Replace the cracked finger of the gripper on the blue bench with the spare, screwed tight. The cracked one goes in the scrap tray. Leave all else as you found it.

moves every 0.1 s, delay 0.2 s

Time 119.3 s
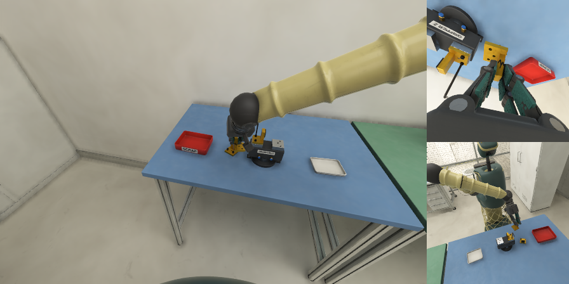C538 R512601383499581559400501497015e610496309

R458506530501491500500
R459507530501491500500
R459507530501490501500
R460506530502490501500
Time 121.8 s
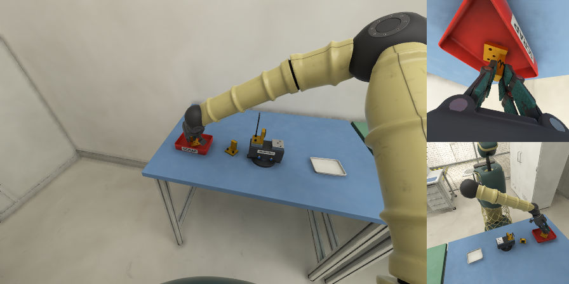C538 R469625415478579558407500464015e576518341

R500499499500500500516
hold
R500500500
hold
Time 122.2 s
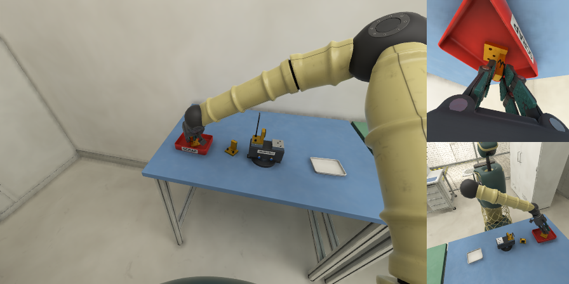C538 R469625415478579558407500464032e576518341

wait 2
R499496500
R500491500
R501481499499500499500
R504473499499499498500
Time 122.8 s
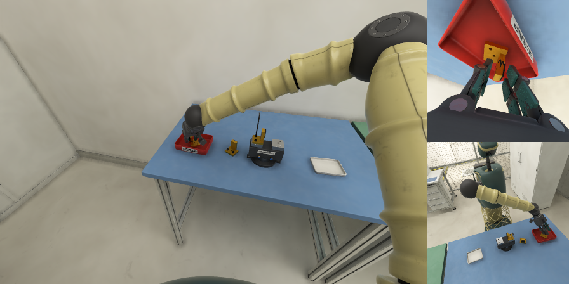C538 R468624415478579558407500464032e576517340

R511468498497498497500
R519468496494496495500
R530474494491493492500
R540484492488490489500e534502490
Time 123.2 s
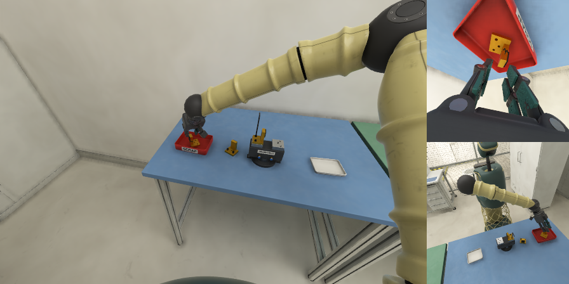C538 R472612414480581555407502462032e581510335

R548494490485488488500
R553502489483486487500
R553505489482486488500
R552508489482486489500
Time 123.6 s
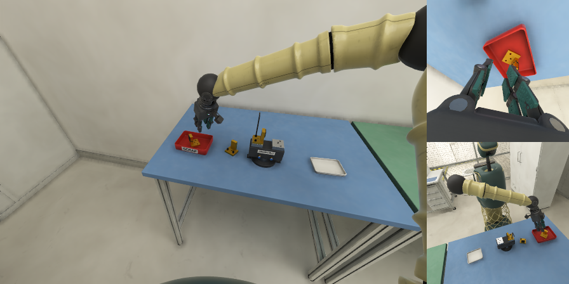C538 R490606411486592536415508447032e596512331

R548511490483487490500
R542514492485488492500
R531517494488491494500
R521517496492494496500
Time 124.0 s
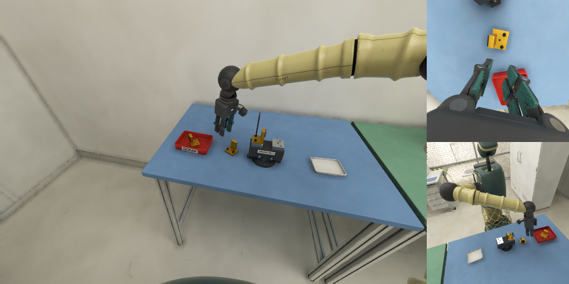C538 R511610406496599511429504430032e606520330

R511514497496497497500
R504509499
hold
R500501500499500500500
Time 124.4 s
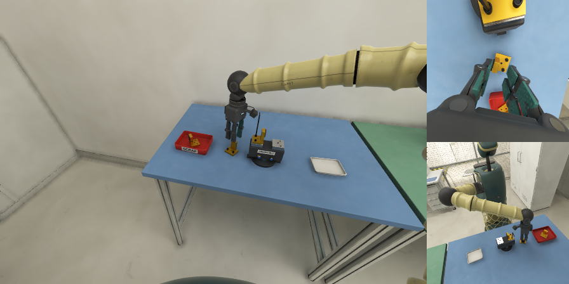C538 R519616405500600501435500424032e608523331

hold
hold
R502516502
R504530505
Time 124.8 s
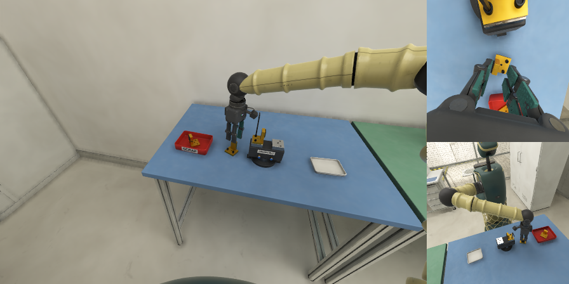C538 R519617405500600500435500424032e608524331

R503529504
R501517502
R499507499
hold
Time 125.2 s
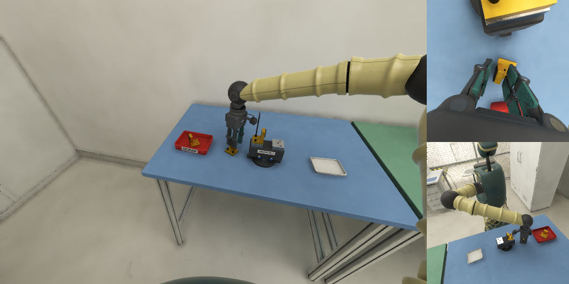C538 R520627406500600499434500424032e607529334

hold
hold
R500499500500500500468
hold
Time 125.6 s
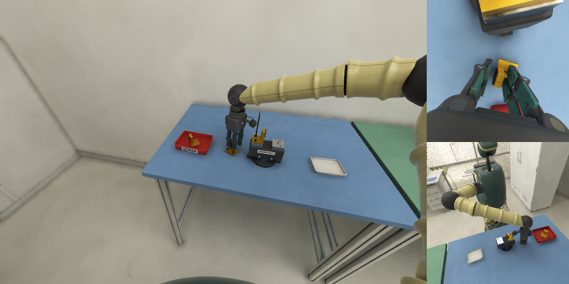C538 R520628406500600500435500424032e608529334

hold
hold
hold
hold
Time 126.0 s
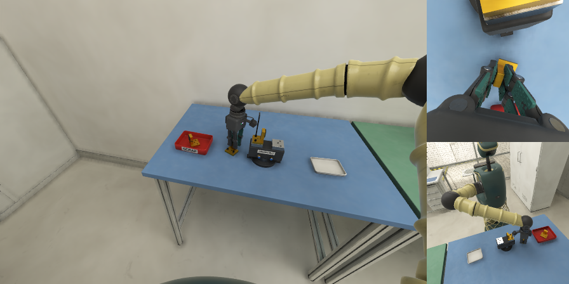C538 R520628406500600500435500424016e608529334

R499496499
R499491499500499500500
R499481497500497500500
R498472495500495500500
R498462493500491500500
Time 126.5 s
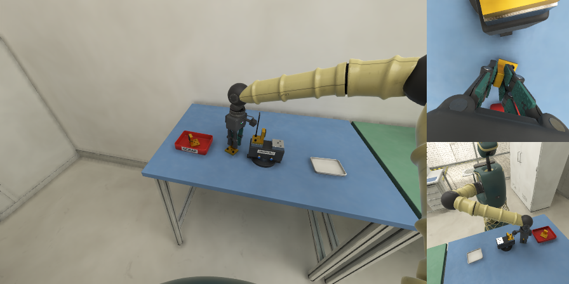C538 R520625406500600500435500424016e608527333

R499455489500486500500
R502453483500481500500
R506457478500477499500
R514464473500472499500
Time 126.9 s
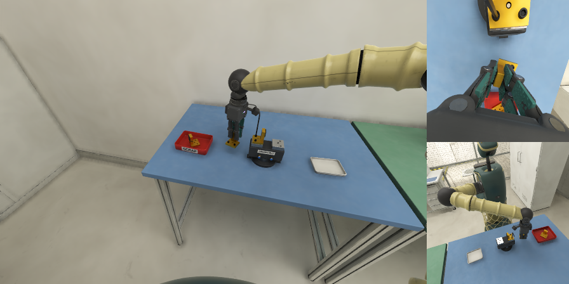C538 R520608402500600501449500414016e612520327

R520473469499468500500
R527482466499464500500
R531489465499462499500
R533495468499460499500
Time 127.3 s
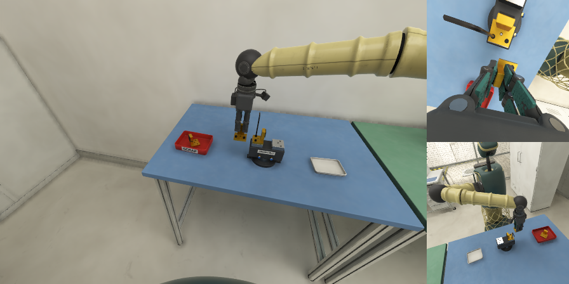C538 R527594390500600501490501400016e625519317

R534497475499459499500
R534500486499457499500
R533501497499455499500
R530503508498457499500
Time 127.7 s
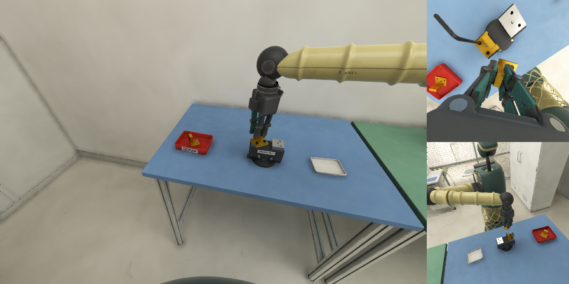C538 R541591378500600501549501413016e640525307

R527505517499461499500e512522499
R522509520500468500500
R517513520500475500500
R512512517500484499500
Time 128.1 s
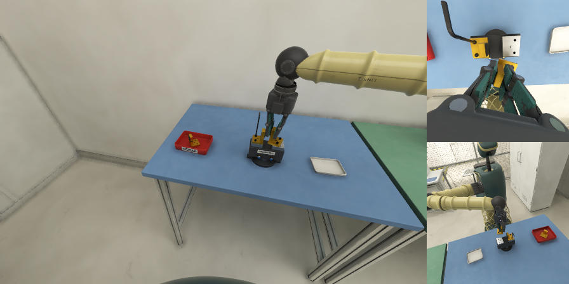C538 R553593382500600500590500457016e646534305

R506511512500492499500
R502507507
R501504503501499500500
R500502501
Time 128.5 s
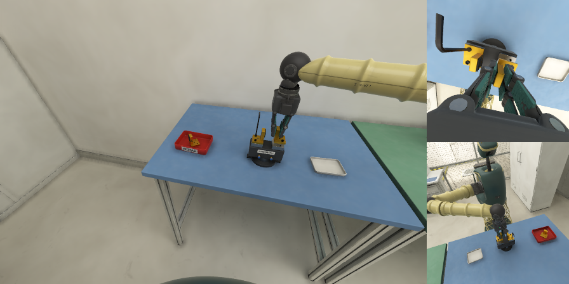C538 R558598388500600499597500476016e646538307

hold
hold
hold
hold
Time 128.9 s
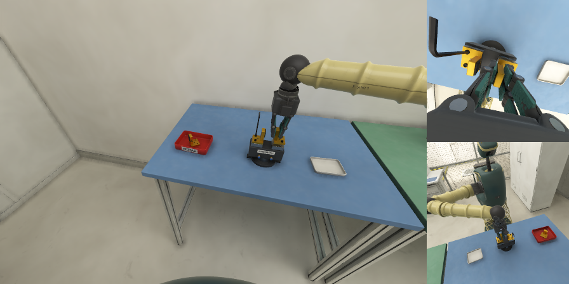C538 R558599389500600500597500477016e646538307

hold
R499502500
R499504501
R499505501
R499504500
R499504499
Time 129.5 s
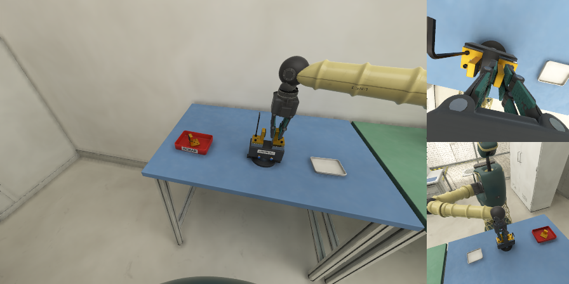C538 R558601389500600500597500477016e646538307

R499505500
R499503500
hold
hold
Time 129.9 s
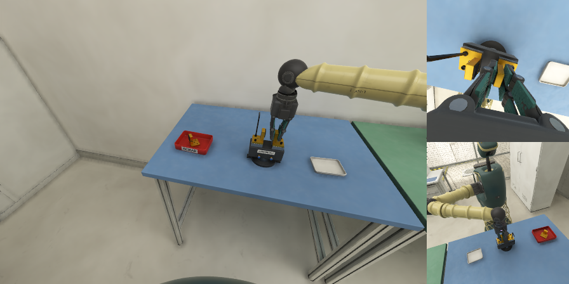C538 R558602389500600500597500477016e646539308

R500501500500500500511
hold
hold
hold
hold
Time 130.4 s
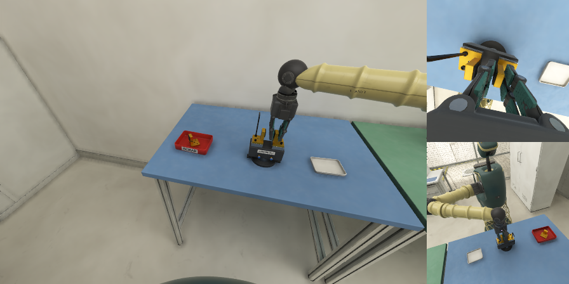C538 R558603389500600500597500477027e646539308

hold
R499496500
R499491500
R499483499
R499476500
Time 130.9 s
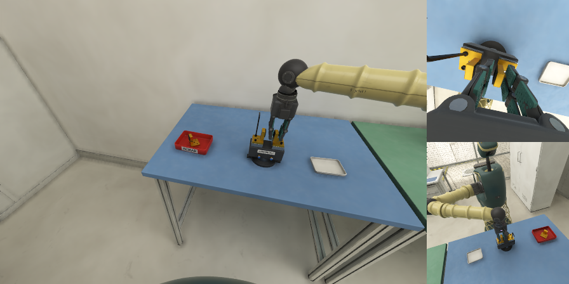C538 R558601389500600500597500477027e646538307

R496469503499500500500
R492466507498500500500
R485468514497500501500
R480474520496500501500
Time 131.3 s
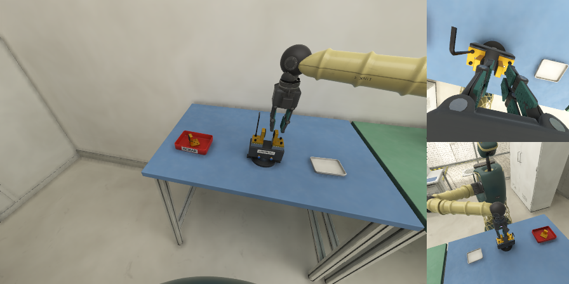C538 R556589391500600499597500477027e643533308

R475483524495500501500
R474490525495500501500
R478497520496500501500
R485501513
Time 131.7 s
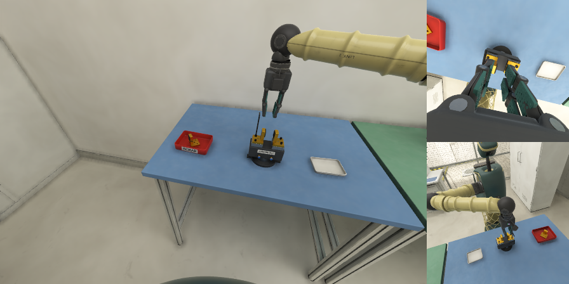C538 R547580400498600492597500477027e631529318

R492502507499500500500
R496502503
hold
hold
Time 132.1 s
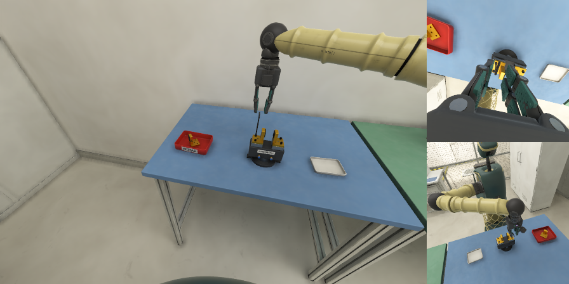C538 R543581404498599489597500477027e626529323

hold
R500510499
R499520499500501500500
R499522498
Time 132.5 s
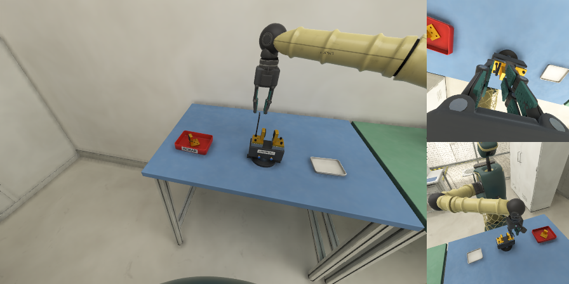C538 R543583404498599489597500477027e626530323

R499516498
R499508498
hold
hold
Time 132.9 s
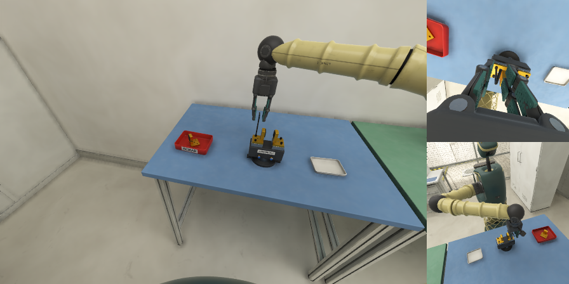C538 R542590404498599489597500476027e627533323

hold
R500500500500500500473
hold
hold
hold
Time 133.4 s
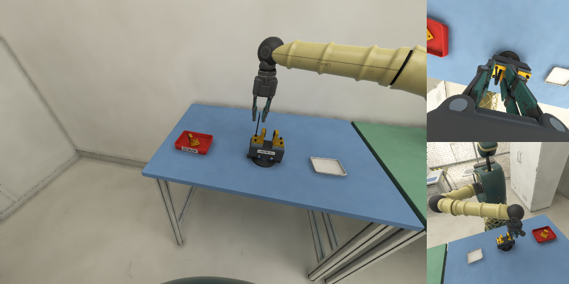C538 R543590404498599489597500476004e627533323

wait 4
R498490495506500499500
R500483492511499497500
R511484498509496498500
R524493507503492500500
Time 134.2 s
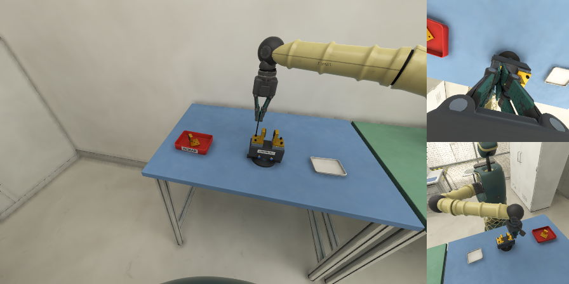C538 R542588402499600495597500476004e629530320

R530499509500490500500
R531500504500490500500
R526498496500490500500e517509489
R523499491500491499500e518509487
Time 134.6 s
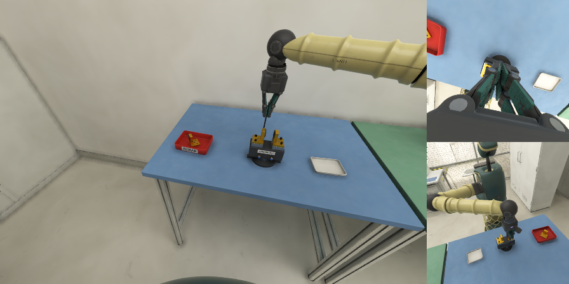C538 R552585404500600500599500488004e635532315

R520502487500492499500
R517502483499492500500
R512501485499494500500
R508501489500496500500
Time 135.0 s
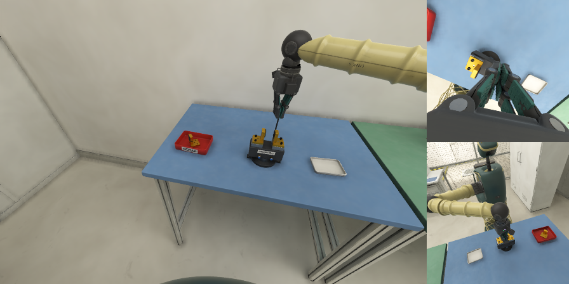C538 R562585400500600500600500501004e643535309

R504502495
R501502498
hold
hold
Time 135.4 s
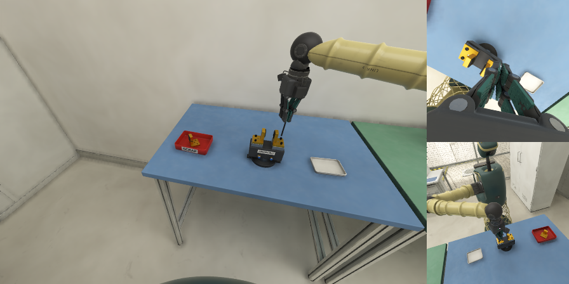C538 R566586396500600500600500507004e646536306

hold
hold
R497501499500486500500
R496502498500474499500
R496503498500477499500
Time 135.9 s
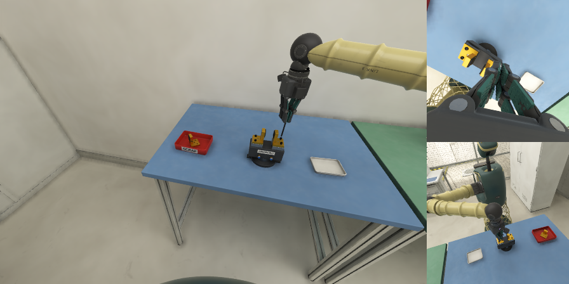C538 R565586396500600500600500509004e646537307

R497503498500485500500
R499504499500496500500
R501504500500505500500
R500503500
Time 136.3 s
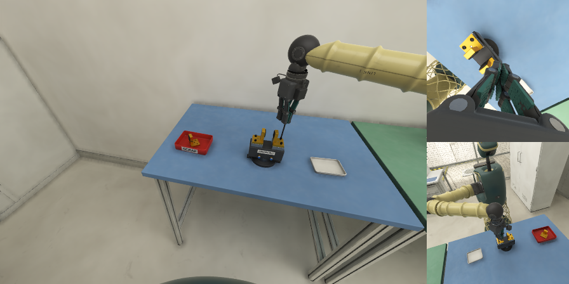C538 R564588395500600500593500538004e646538307

R500501500
hold
hold
R503501500500522500500
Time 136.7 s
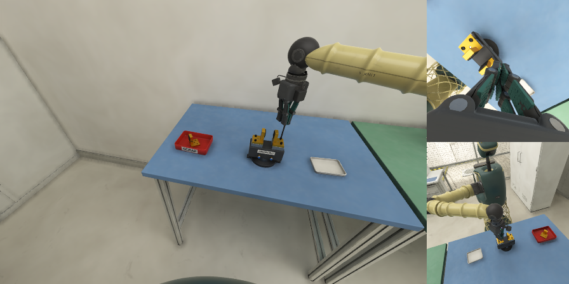C538 R564589395500600500594500533004e646538307

R505501501500544500500
R507501500500552500500
R507501498500552500500e502494494
R506501497500553500500
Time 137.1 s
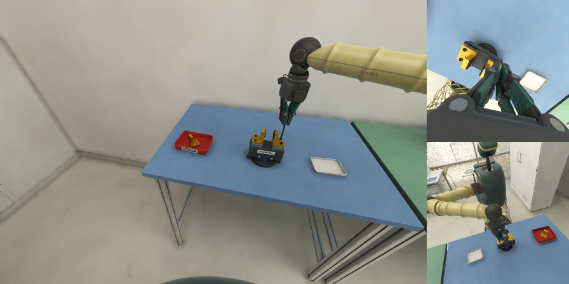C538 R566589395500600500598500482004e646535306

R505501496500553500500
R504501495500552499500
R503501494500552499500
R502501493500552500500
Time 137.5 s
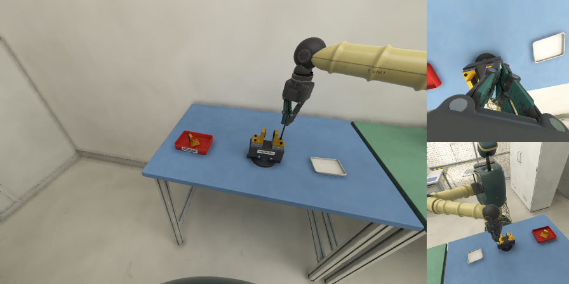C538 R569589394500600500556500417004e647532302

R501501493500552500500
R500501493500552500500e500491494
R498501493500551500500
R497501493500550500500
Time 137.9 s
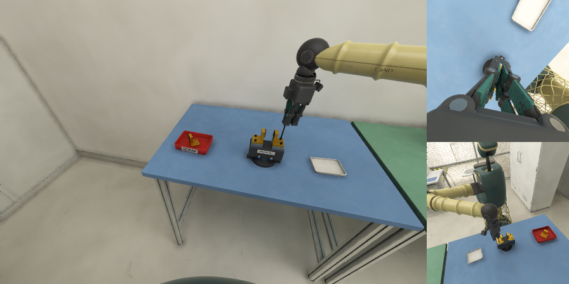C538 R570589391500600501481501402004e647527299

R496501494499550500500
R494501495499550500500
R493501496499550500500
R493501497500550500500
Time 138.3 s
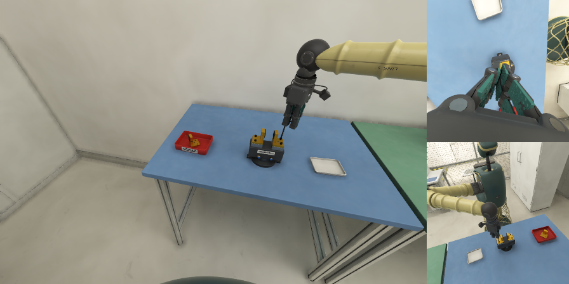C538 R568589388500600500419500441004e645521296

R493501499500551500500e491486499
R492501500500552500500
R493501502500552500500
R493501503500552501500
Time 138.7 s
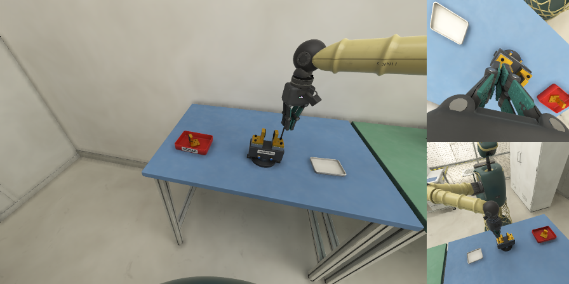C538 R565589387500600501401500514004e641514296

R493501504500554501500
R494501505500554500500
R495501506500555500500
R496501507500555500500e481481501
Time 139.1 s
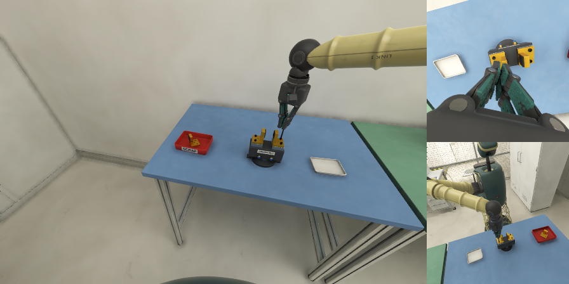C538 R563589389500600500441500581004e634505296

R498500507500555500500
R500500507500554500500
R500498505501538500500
R500494502
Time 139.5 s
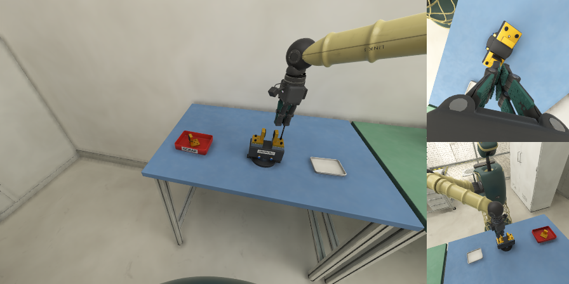C538 R562589392500600500519500598004e625496296

R500493498500485500500
R499496494500460500500
R500500493500447500500
R502500493500444499500
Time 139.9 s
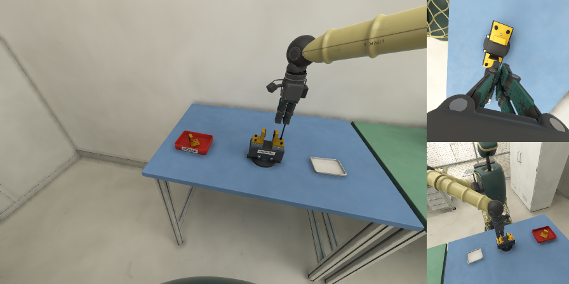C538 R562587391500600500504500600004e627497295

R503500493499445499500
R504499494499446500500
R505500495499446500500e520524501
R506500497500447500500
